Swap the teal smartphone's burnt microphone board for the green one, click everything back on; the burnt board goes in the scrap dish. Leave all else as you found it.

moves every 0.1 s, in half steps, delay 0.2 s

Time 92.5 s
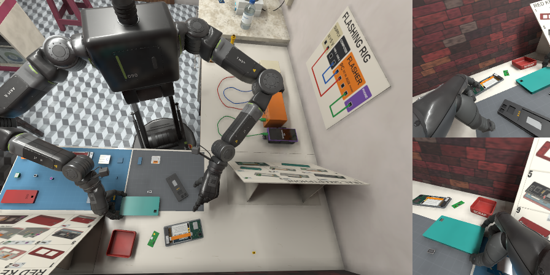C564 R435702268552585499499499400044t515507625i515587625m506545563r490543556l478542551e339645324 L507693276459587473501530595059t515504624i515402626m506456574r490460566l479461559e571634372

Rt502521498i501479498
Rt500505500i500495500
Rt500499500i500501500
Rt500499500i501501500
Rt500499500i500502500
Rt500498500i500502500
Rt500493500i500507500m500499503r500499502l500499501
Rt500492500i500507500m500499507r500500504l501497503
Rt500495500i500504500m500498507r500499503l501498505
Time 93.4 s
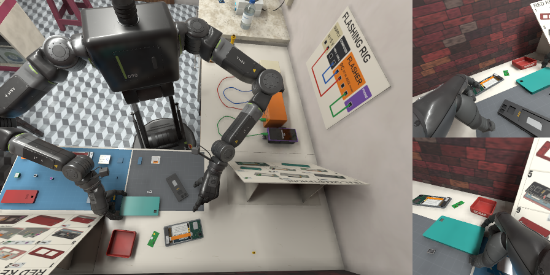C564 R435702268552585498499499400051t515502624i515592625m506545563r490543556l478541551e339645324 L507693275459587473501530595059t515504624i515402626m506456574r490460566l479461559e571634372

Rm500499507r500498506
R500496502m500500505r500498505l500500502
R500490502r500500503l500500502
R500484502m500501502r500500502e499486496
R500474502r500500502l500500502
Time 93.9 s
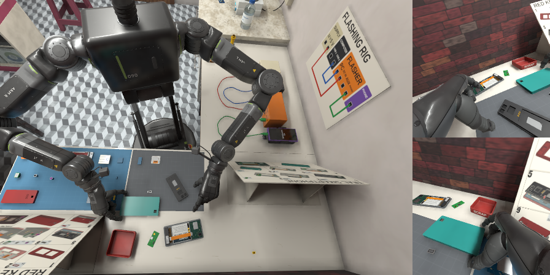C564 R435702268552585499499499400058t515497624i515596625m506543573r490540563l478539556e339645324 L507693275459587473501530595059t515504624i515402626m506456574r490460566l479461559e571634372

R500472502
Rl501500502
Rr500500501
hold
hold
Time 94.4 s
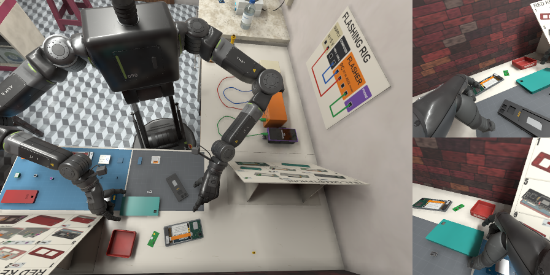C564 R435697268552585498499499400058t515497624i515596625m506544574r490540565l479539559e339642324 L507693276459587473501530595059t515504624i515402626m506456574r490460566l479461559e571634372

Lt501500500i500499500
Lt523486501i501489496m500500510r500500502
Lt550459492i505476490m498483538r499497524l500501509
R501496502 Lt557432474i508466482m497435549r494464552l495488534
Lt531418457i509469479m498401524r492412540l485449543
Lt495428456i507481485m500407490r492404511l480424522
R500498502 Lt481456472r498432484l483432496
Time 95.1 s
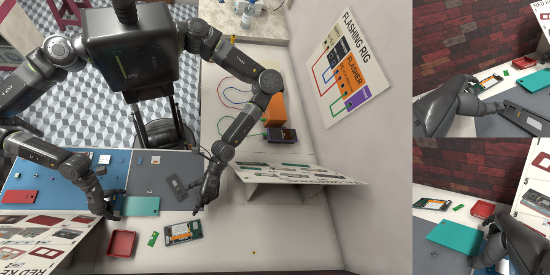C564 R435698268552585498499499400058t515497624i515596625m506544574r490540566l479539559e339642324 L507693276459587473501530595045t563469619i519380617m504440613r489457592l479462571e571634372

Lt487483488i501496496m501489492r500473483l493466486
Lt495500502i496512511m500514510r501493495l501491493
Lt495515510i491543525m499555521r501524514l502507505
Lt486529513i492576525m500592495r504577512l509546512
Lt475541507i495575512m502587463r507597475l515574489
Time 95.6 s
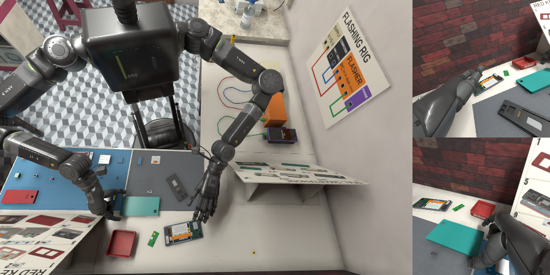C564 R435697268552585498499499400058t515497624i515596625m506544574r490540566l479539559e339642324 L507693275459587473501530595027t561399576i525362603m504354610r482358601l459384592e571634372

Lt468543495i499548500m504551450r506571449l515565466
Lt476531493l514532460
Lt486516494i500506499l507506477
Li500505499m500501496r500500495l501501490
R506494500500498502500t501504500i500496500 L499498498t498502499
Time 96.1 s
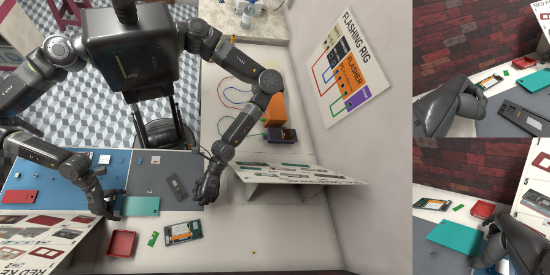C564 R435697268552585498499499400058t515497624i515596625m506544574r490540566l479539559e339642324 L507693276459587473501530595000t527450583i517446626m506456578r490459572l477461570e571634372

R521482491499498506500t501505500i500495500 L491498479i501504499
R544474480499496512500i500495500 L482498463
R570476466497492520500 L481498454
R591486457497488528500t500510501i500489501m500500499r500500498l500500499 L484500457
R605490452496488532500t500501500i499500500m500500501r500499500l500500501 L486498466
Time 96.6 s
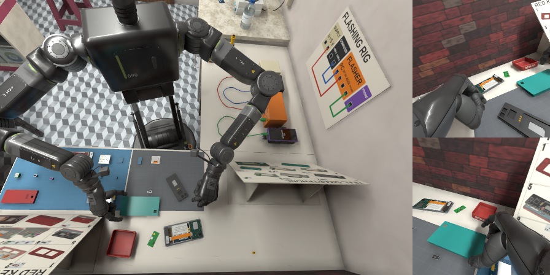C564 R439695266549587499500499400051t515501624i515591625m506544574r490540566l479539559e342642321 L505693272459587473501530595000t521455580i517452625m506457574r490459567l478462560e569634369

R607488452496488534500i500501500e636490433 L489496477
R606490454496488534500t500497499m500500501r500500501l500500501e642482443 L497496489
R604488454494488533500e645478456 L499496498
R600492455494488532500i500501500e645480470
R596492456495490530500
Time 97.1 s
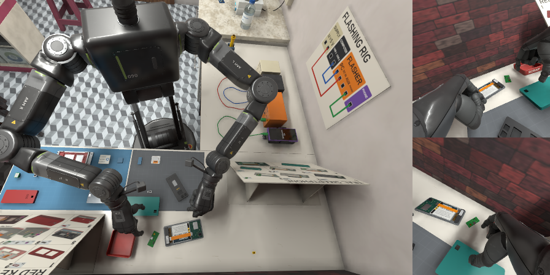C564 R461693253526597502511499401048t516504625i515589626m506544575r490540566l479539560e370641304 L502693264459587474501530596000t521455580i518452625m506457574r490459567l478462560e564633362

R581498463496490526500
R565506471495492521500
R540520481
R516526492
R500520498500500500500
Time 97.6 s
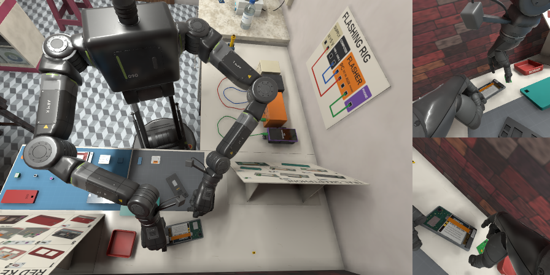C564 R481693242502600501520501402048t515504624i515590626m506544575r490540566l478539560e402637298 L502693264459587473501530595000t521455580i518452625m506457574r490459567l478462560e564633362

R498506501500500500500
hold
hold
hold
hold
